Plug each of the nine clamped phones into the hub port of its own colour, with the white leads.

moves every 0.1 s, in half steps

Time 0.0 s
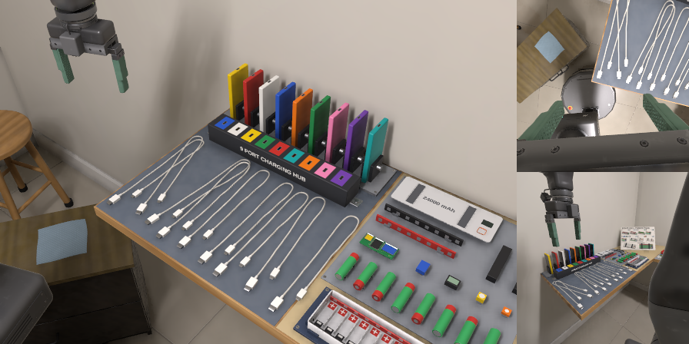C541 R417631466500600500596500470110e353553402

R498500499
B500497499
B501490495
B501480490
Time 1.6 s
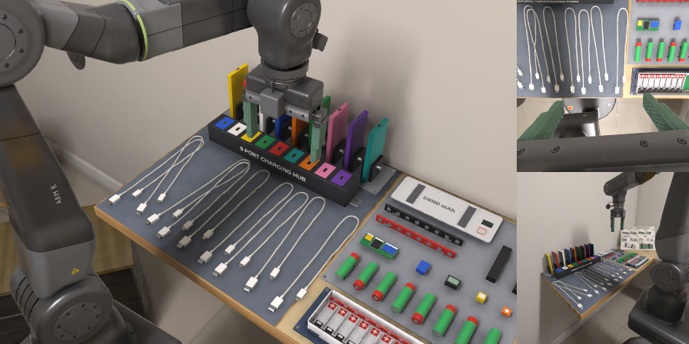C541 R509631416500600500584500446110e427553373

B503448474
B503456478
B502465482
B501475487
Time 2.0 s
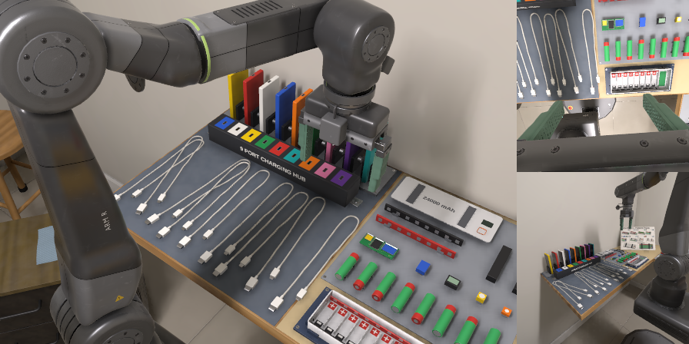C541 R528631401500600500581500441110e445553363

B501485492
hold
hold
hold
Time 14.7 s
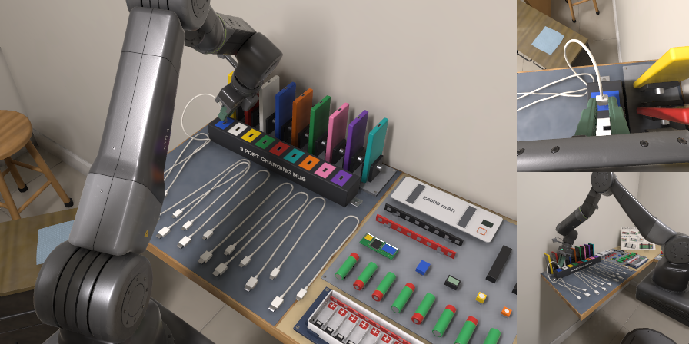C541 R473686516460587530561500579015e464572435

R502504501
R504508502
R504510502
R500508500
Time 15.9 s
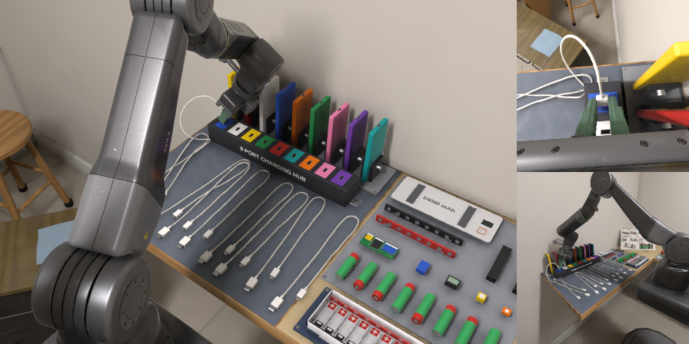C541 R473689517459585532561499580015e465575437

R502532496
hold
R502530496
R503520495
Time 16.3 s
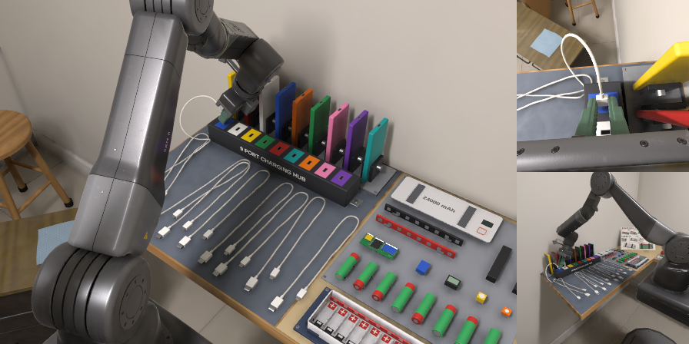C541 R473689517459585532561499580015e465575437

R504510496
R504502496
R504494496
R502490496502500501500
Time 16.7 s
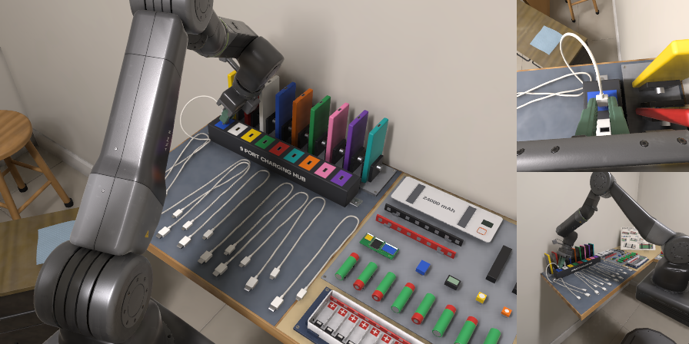C541 R473688516460586530561500579015e465574437

R499486497507500508500
R499490497513500515500
R499492497515500519500
R497496496516500521500
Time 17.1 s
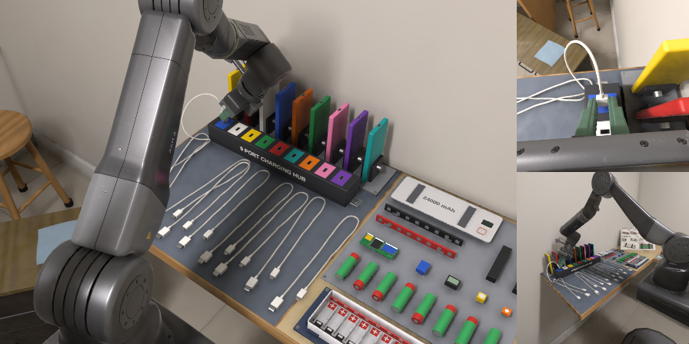C541 R473686516451579538561500579015e468574436

R496496498516500521500
R496498498513500518500
R498498499511498514500
R498498499508500511500
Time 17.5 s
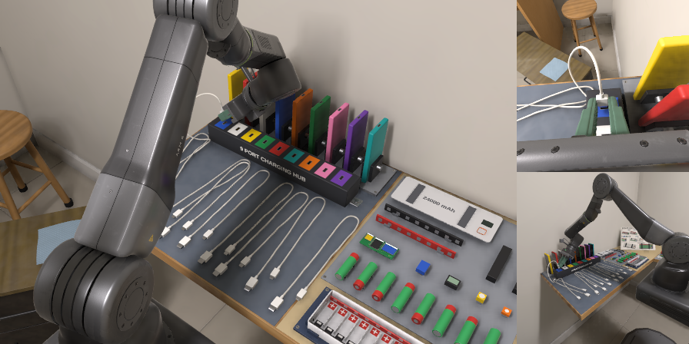C541 R472686517442569544560500580015e474576435

R501498498505500507500
R499498497503500504500
hold
hold
R499506497
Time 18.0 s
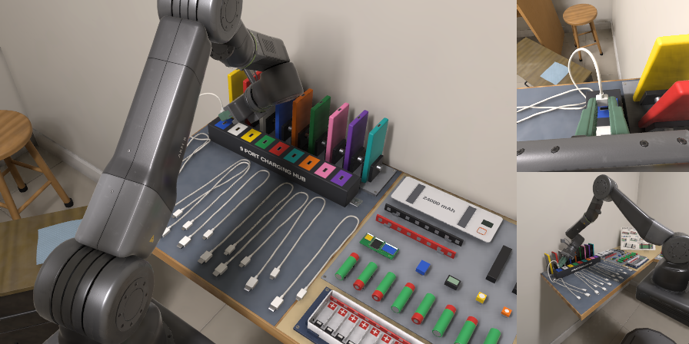C541 R472686517440566545561500580015e475577436

R501512498
R501512498
R501508498
R499506497
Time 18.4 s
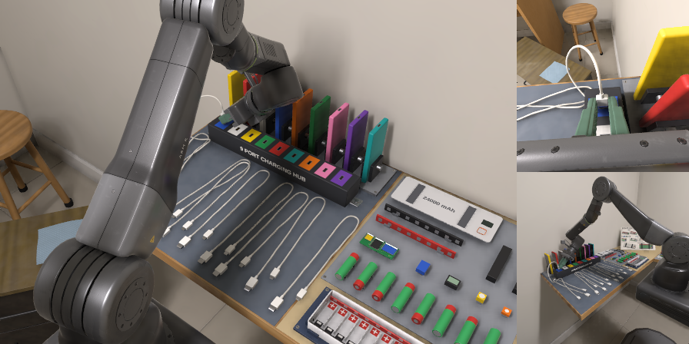C541 R473689517440566545561500580015e476579437

R499510497
R499516497
R499520497
R499524497
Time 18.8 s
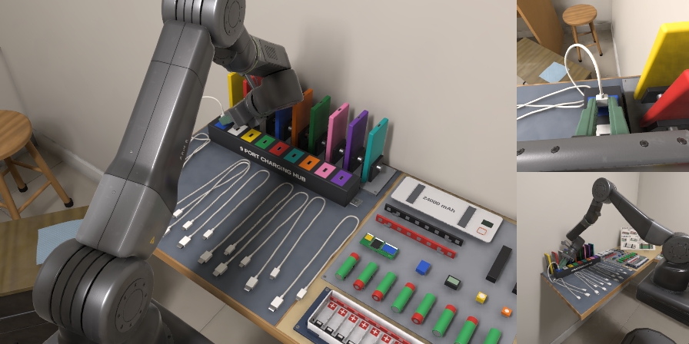C541 R473690517440565546561500580015e476580437

R499528497
hold
hold
R499512497
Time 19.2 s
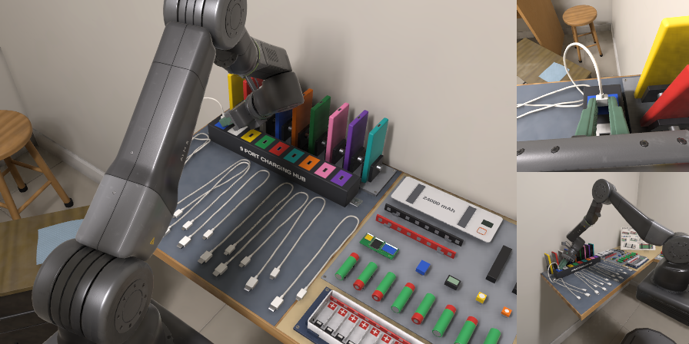C541 R473691517439565546561500579015e477581438

R499504497497500496512
R499502497
hold
R499500497
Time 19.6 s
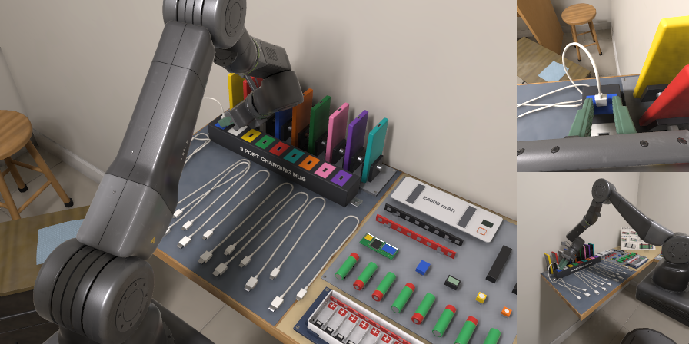C541 R473691517440566546561500579026e476580437

hold
hold
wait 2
R499498497
R499496497500500500474
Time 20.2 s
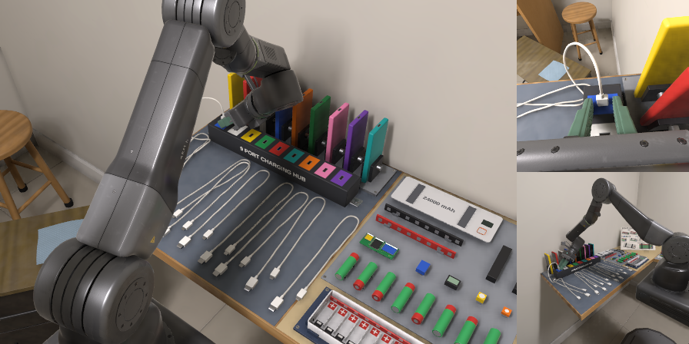C541 R473691517440566546561500579027e476580437

hold
R499496497
hold
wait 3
R499502497
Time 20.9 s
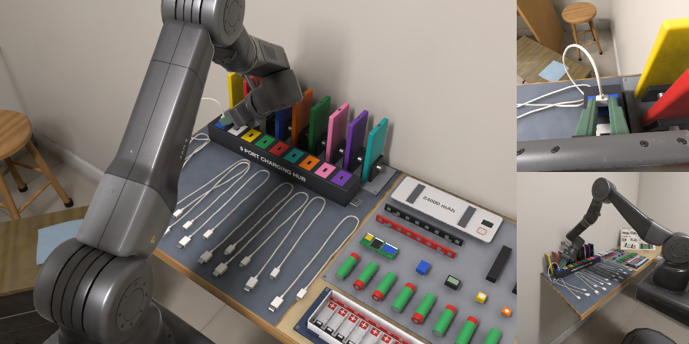C541 R473690517441566546561500579015e476579437

R499506497
R499510497
R498514499
R498516499
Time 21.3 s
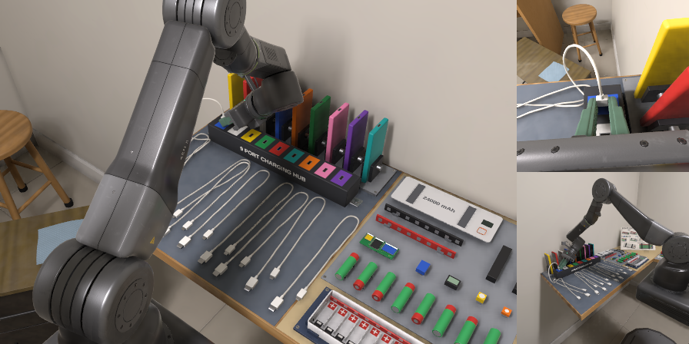C541 R473690517440565546561500579015e476580437

R498518499
hold
hold
R498510499
R499504497497500496512
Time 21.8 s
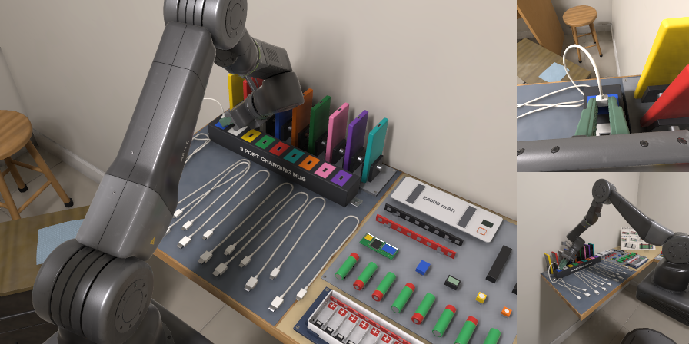C541 R473690517439565546561500580015e477580437

R499502497
hold
hold
hold
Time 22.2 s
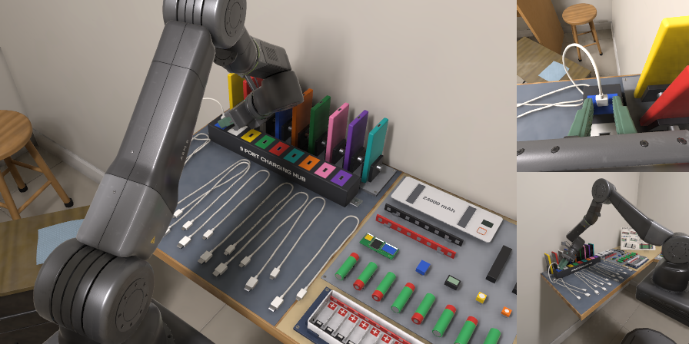C541 R473691517440566546561500580026e476580437

R497500496498500499500
R498498495
R504488488
R509476478
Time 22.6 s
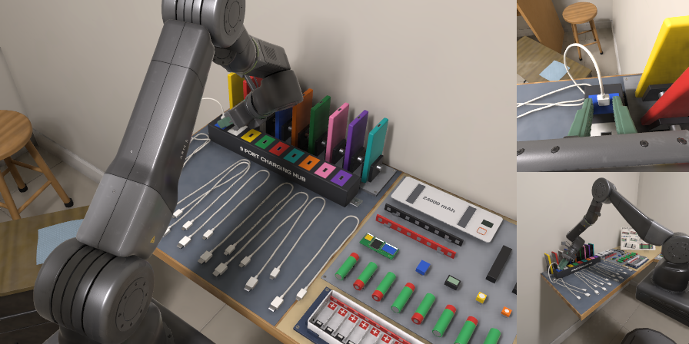C541 R473690516440566545561500580027e476579437

R500460455
R483450436496502498500
R463452426473512491500
R451460424449522486500
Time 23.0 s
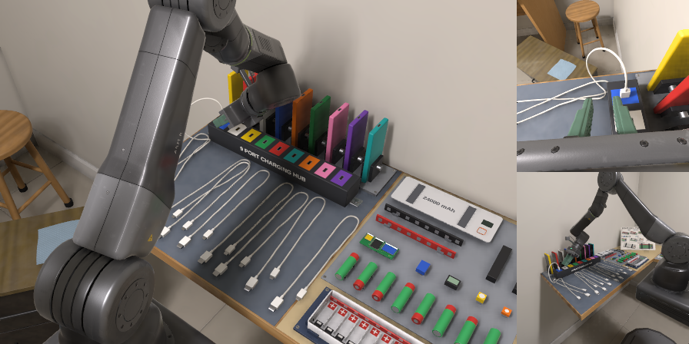C541 R470681504444571542564505577027e471567428

R444470428435528483500
R447480431429530480500
R450490435428532480500
R449498437428532480500
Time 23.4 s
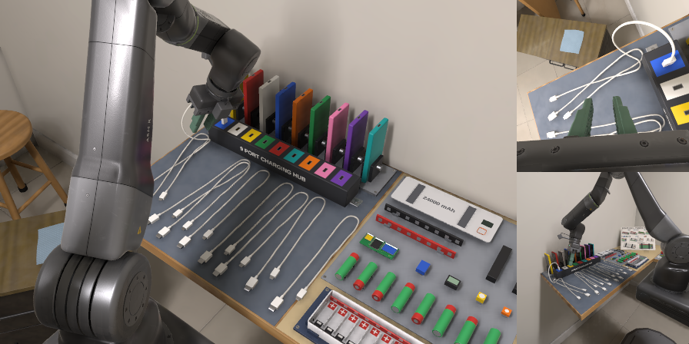C541 R459677489460591512580528553027e455557422

R449506437428532480500
R448508438428532480500
R448508438429532480500
R448510438429530480500
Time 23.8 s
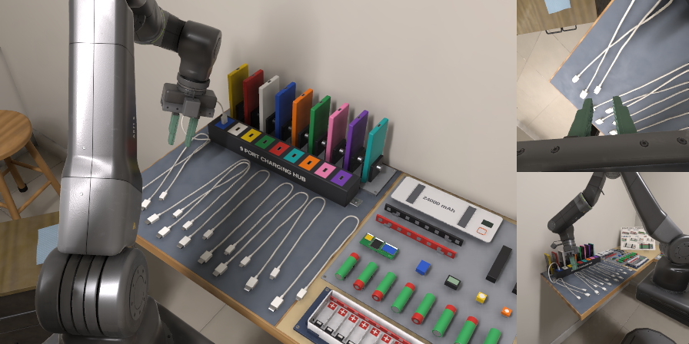C541 R448678476473592471593533516027e445561428

R449514441429530480500
R450518444429532480500
R452526447429532480500
R456532449431530481500
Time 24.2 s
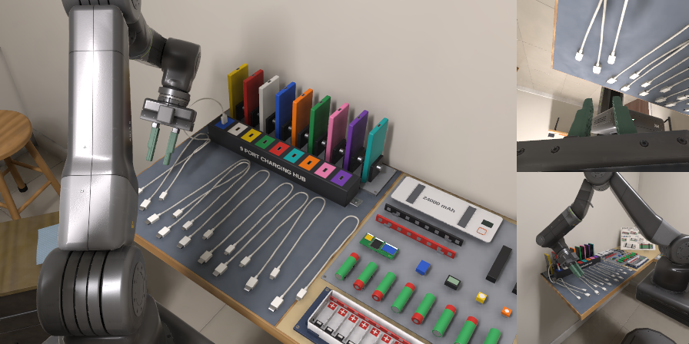C541 R437682465474571434597517480027e439574440

R461540456445524486500
R470544463462518490500
R478540471480510495500
R486530479
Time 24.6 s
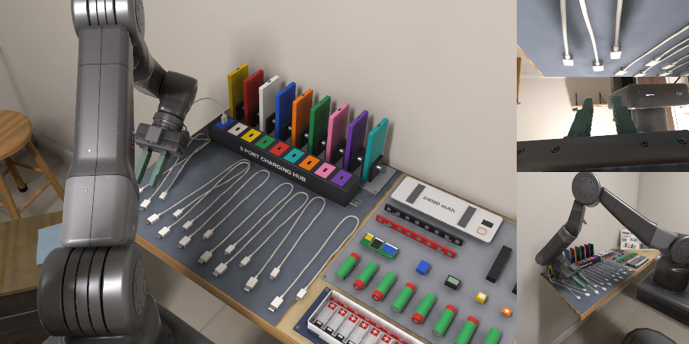C541 R431691457469550419593500464027e436587449

R495516488
R498504495
hold
hold
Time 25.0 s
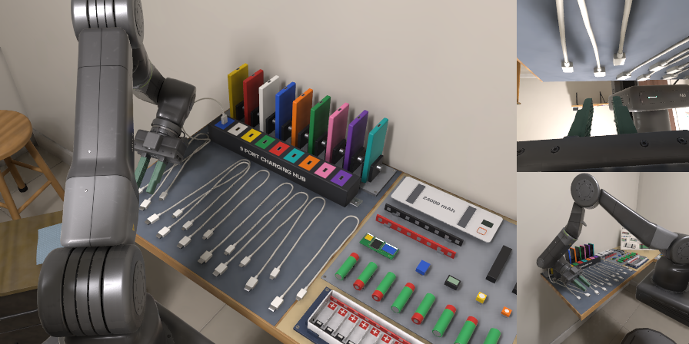C541 R430693456469550419593500464027e436588450

R500508500500502500500
R500518500
R502526501
R502530501
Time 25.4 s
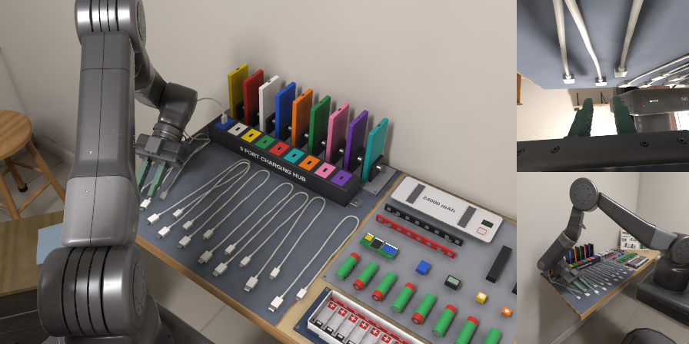C541 R430698457468550419593500464027e436591451

R501530498500502500500
R499526497
R501518498
R501512498
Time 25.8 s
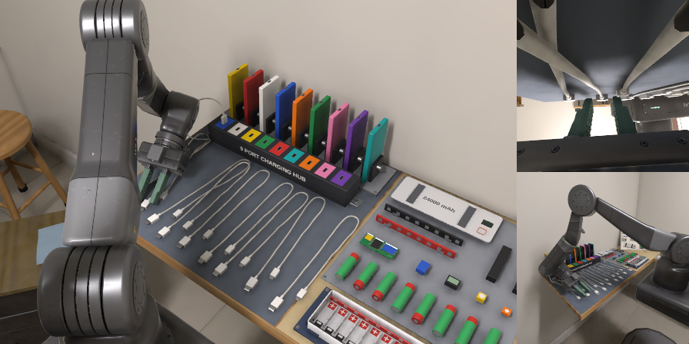C541 R430703457468550419593500463027e436596453

hold
R499500497
R499498497500500500473
hold
hold
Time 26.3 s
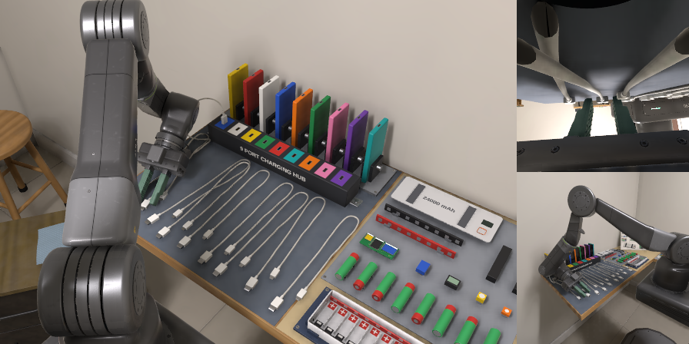C541 R430703457468550419593500463027e436596454

hold
hold
hold
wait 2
R501484498
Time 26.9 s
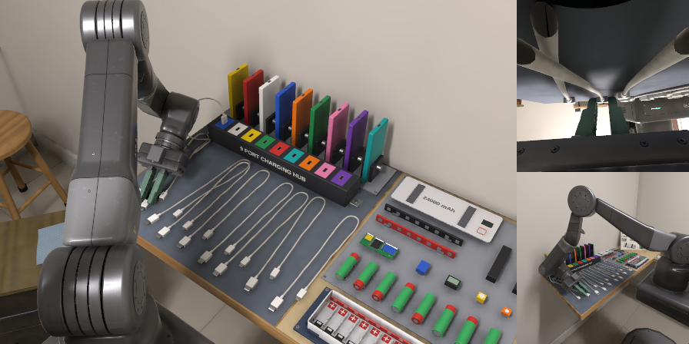C541 R430703457468550419593500463015e436596454

R501466498502498501500
R505444503512494504500
R511430510521486506500
R524426523538476510500
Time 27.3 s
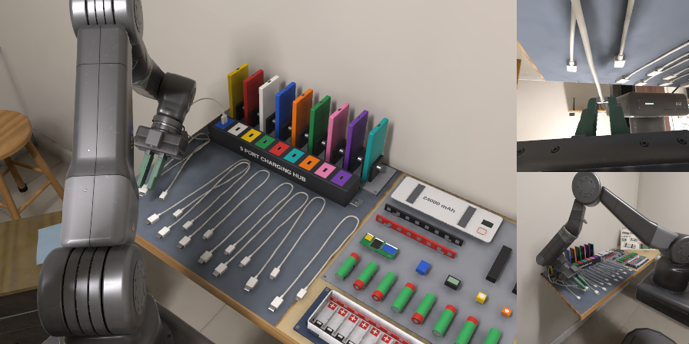C541 R431691459472558423595507470015e436586448

R538432537552468512500
R550448547559464516500
R556464553559462516500
R559478556559462516500
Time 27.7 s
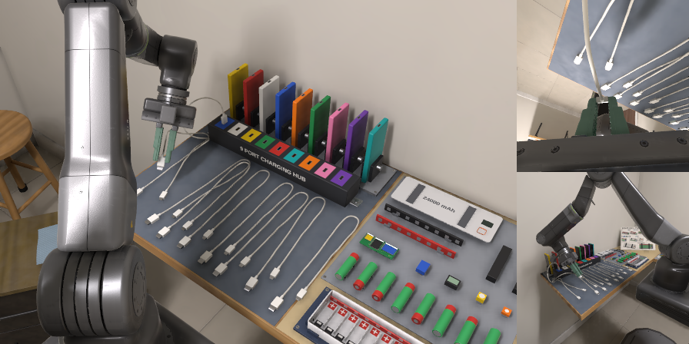C541 R442681470480583447597525502015e438569436

R561480557560462514500
R563482554562462515500
R561482553562462515500
R563482554561462517500
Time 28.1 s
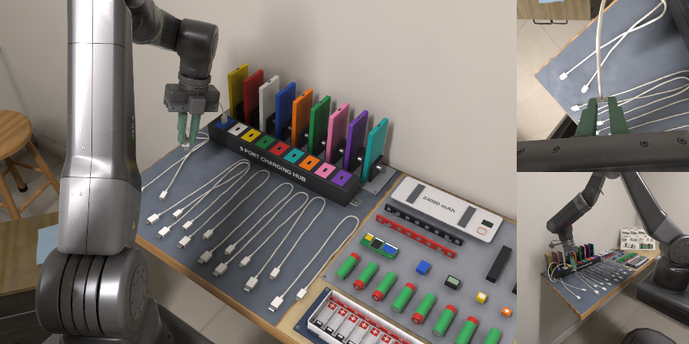C541 R455678482480596482588526540015e445560427

R563484554559464516500
R563490554559464516500
R563494554560462514500
R566504560558464513500
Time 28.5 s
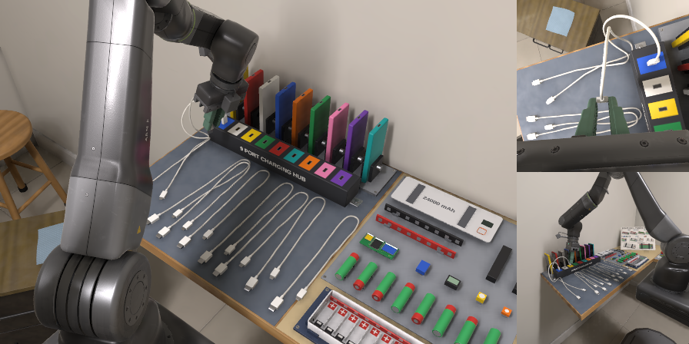C541 R468676494468593516570511571015e455557422

R566514564551468514500
R558522562533480510500
R547526554
R530526539
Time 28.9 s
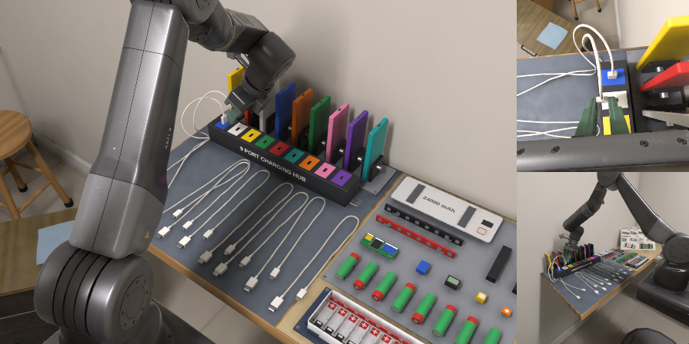C541 R480682507460587530561501580015e467566429

R518526522
R509520509
R505512503
R502504501
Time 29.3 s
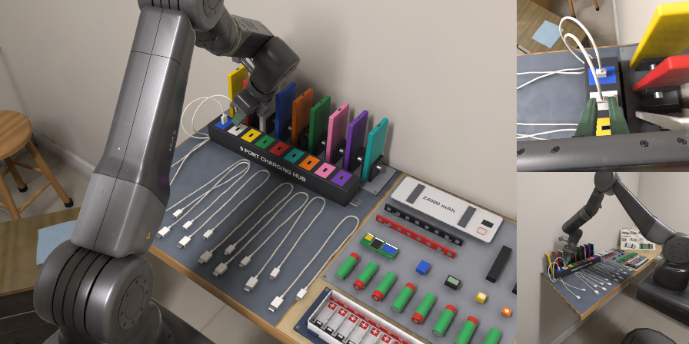C541 R482686510461587530561500579015e469571432

hold
hold
hold
R499504497
R499510497
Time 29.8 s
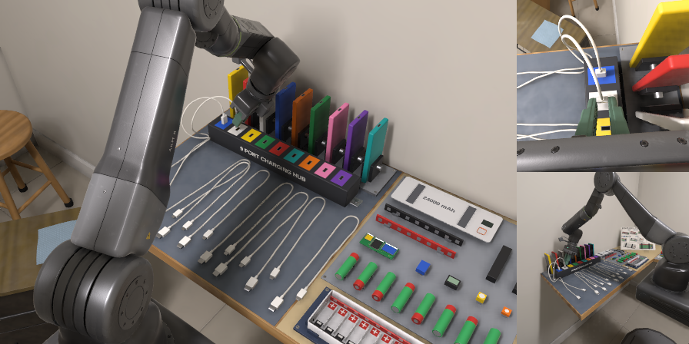C541 R482686510461587530561500579015e469571433

R499510497
R499508497
R499508497
R499510497
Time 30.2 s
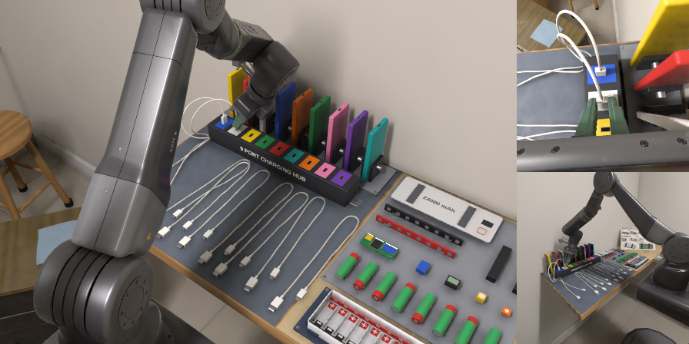C541 R482688510461587530561500579015e469572434

R499514497
R499520497500500500500
R499522497
R499524497
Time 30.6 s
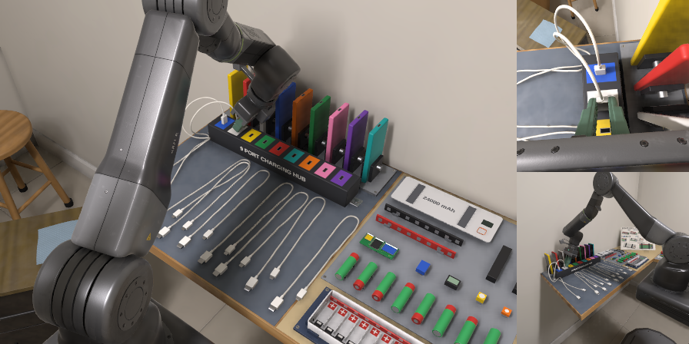C541 R482690510460586531561500579015e470573435

R499518497
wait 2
R499510497
R499502497496500498512
R499500497
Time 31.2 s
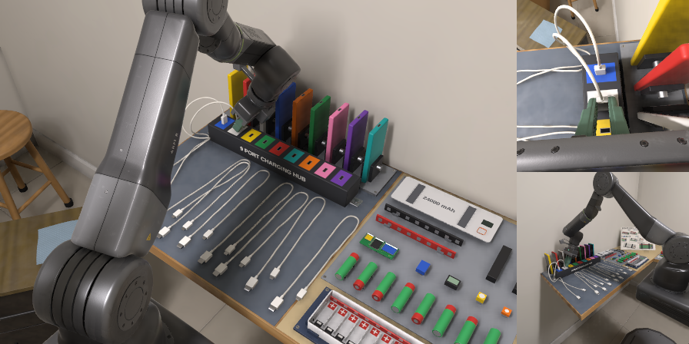C541 R482690510460586531561500579015e470574434

hold
hold
R500494496
R506486487
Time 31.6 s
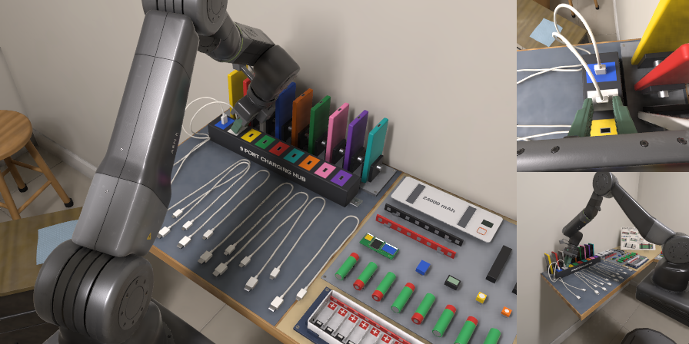C541 R482690510460587530561500579027e470573434

R510476476
R498460454
R480452437496502498500
R460452422477518497500
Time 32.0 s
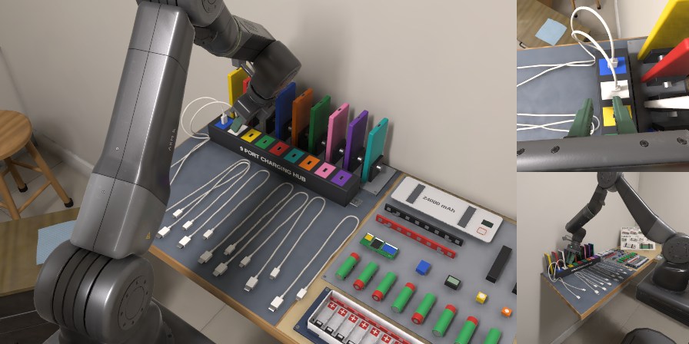C541 R481683501461587529561501579027e468565427

R446458420454534497500
R442470424442542496500
R443482427437546496500
R444492428436548495500
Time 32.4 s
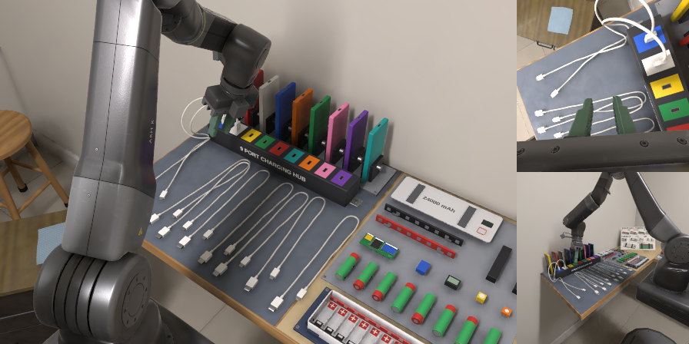C541 R470676485468595505581524554027e457557421

R443500429436548495500
R444506432436548495500
R444508432435546497500
R444510432435546497500
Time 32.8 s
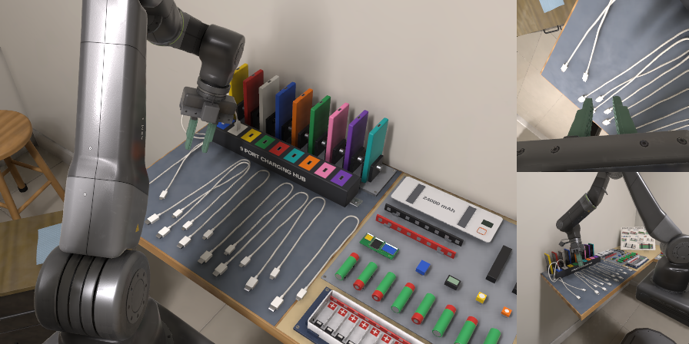C541 R458677471468590472593535508027e452559425

R443510434435548497500
R445512435436548495500
R446516438437548496500
R449526441437548496500
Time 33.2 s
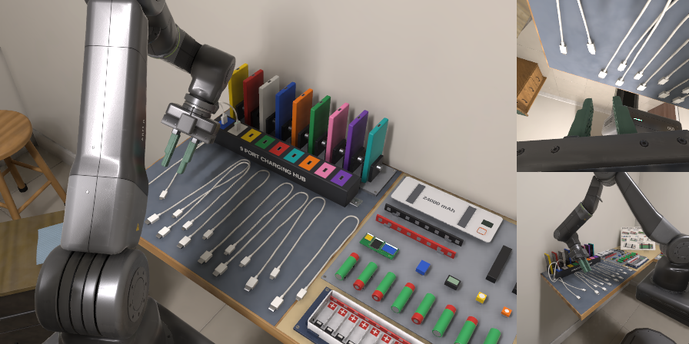C541 R446680457456572446589524460027e450566433

R453534446439546497500
R461542452450536497500
R469546460465524498500
R477540471482514500500
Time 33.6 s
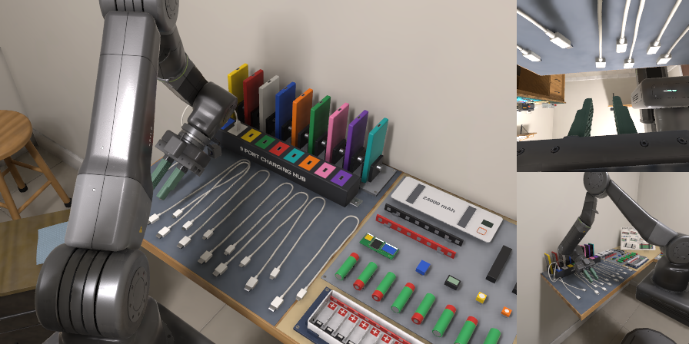C541 R438689447442552437575502433027e452577442

R486530479
R495516488
hold
hold
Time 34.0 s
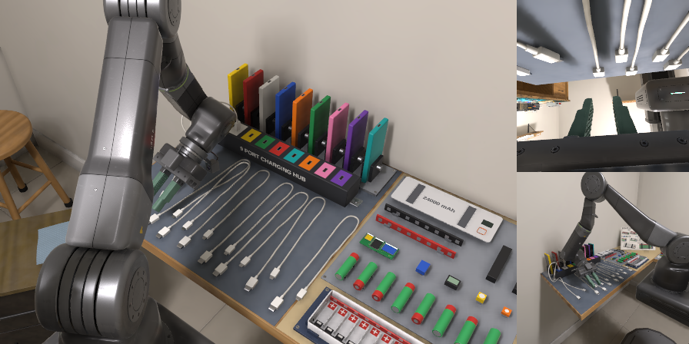C541 R436693445441550437573500432027e452580444

hold
R500508500
R500518500
R501526503500502500500
R501530503
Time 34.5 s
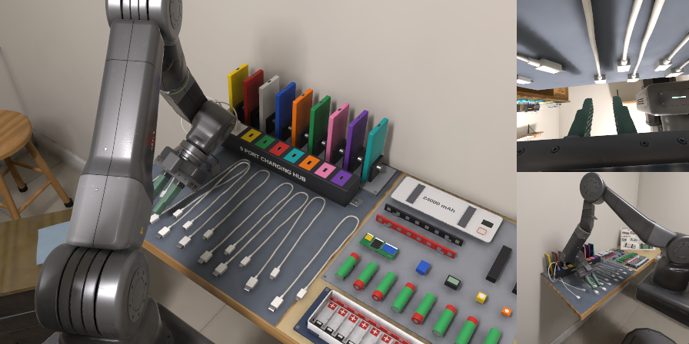C541 R436697445440550437573500431027e452583446

R500530500500502500500
R501526498
R502518496
R501510498
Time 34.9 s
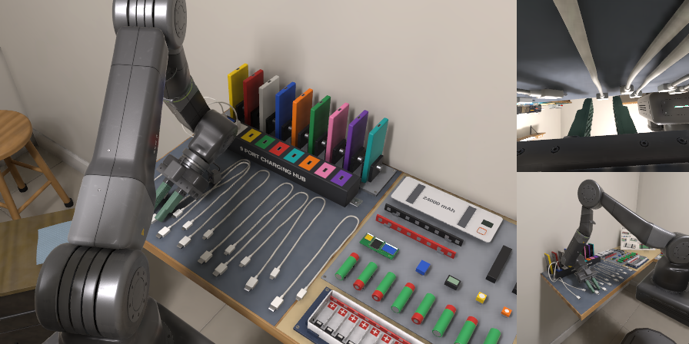C541 R436702446440550437572500431027e453588449

R501504498
hold
R501500498501500498473
hold
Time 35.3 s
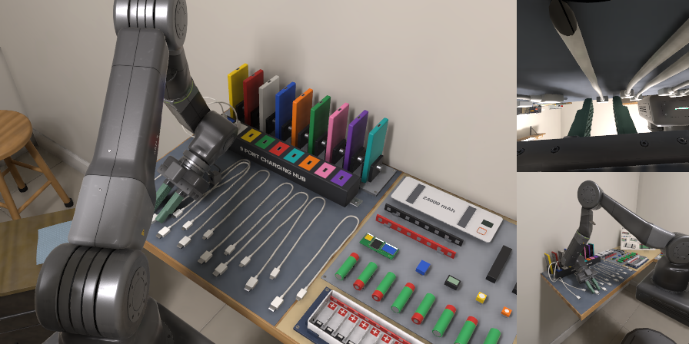C541 R436703446440550438572500431027e453588449

R499498497
hold
hold
hold
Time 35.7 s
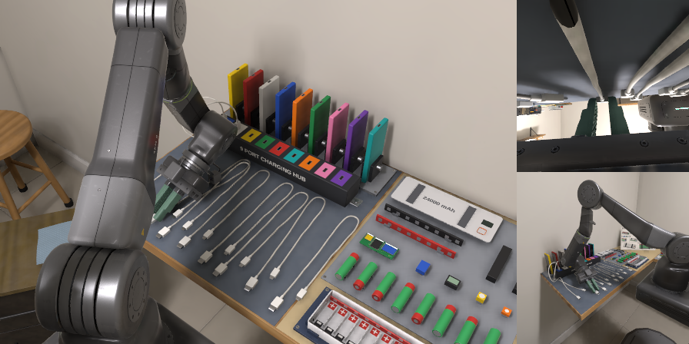C541 R436703446440550438572500431015e453588449

hold
hold
R501482498
R501464498502500501500
R507440504513492502500
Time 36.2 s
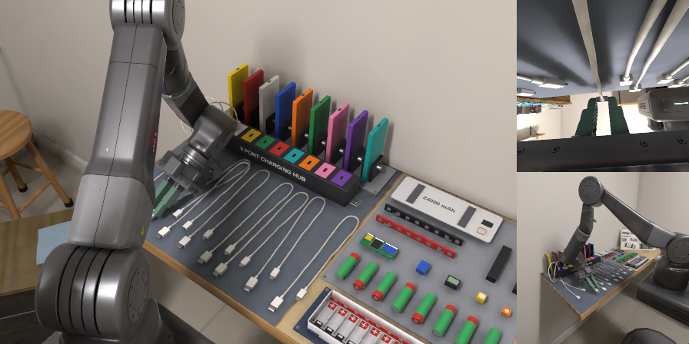C541 R436698446440551438572501431015e453585447

R513426513525482504500
R528424529543468503500
R543436544555458503500
R553454555561454503500
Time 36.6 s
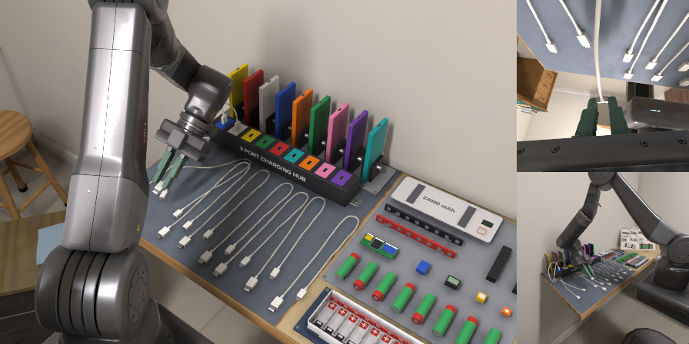C541 R443684454453569445586522455015e450569436

R557470560563452504500
R562478560563452504500
R563482558565454503500
R561482557565454503500
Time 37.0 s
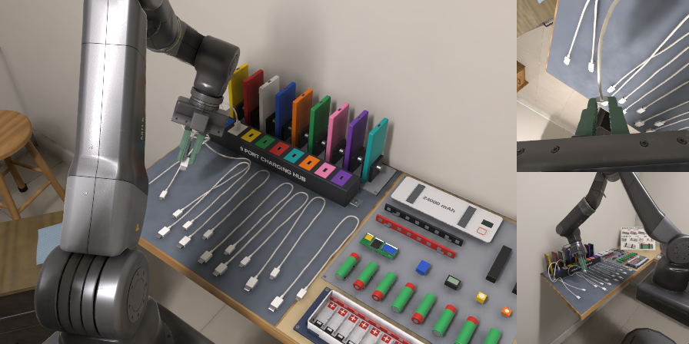C541 R456680467466589469593536501015e451561427

R561482557564454503500
R564484556564452503500
R565484557565452503500
R565488554564452505500
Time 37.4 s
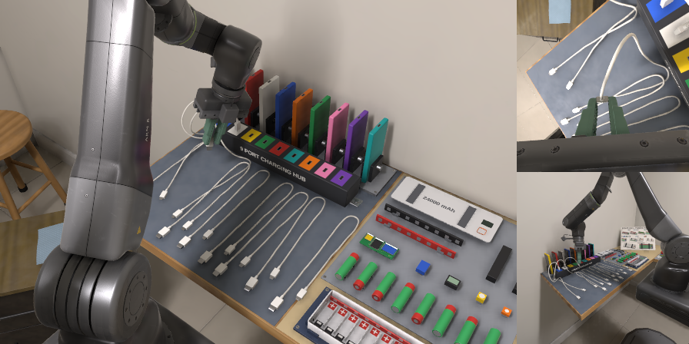C541 R469676480468595501583527548015e456556420

R565492557563454504500
R567502562561456503500
R569512568557458502500
R561522566539472502500
